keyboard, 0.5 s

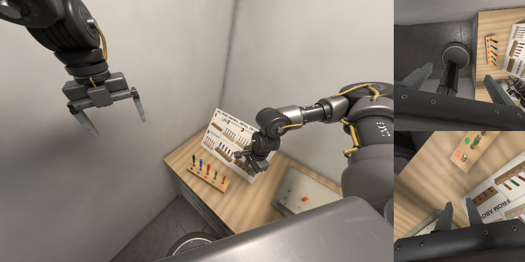R 245 574 300, 0 100 0, -32 0 95, 29. L -208 243 259, 4 100 -8, 88 0 48, 110. Base. Camera 785, 0 72 69, 100 0 0

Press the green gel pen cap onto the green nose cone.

R> d109 f5 s45
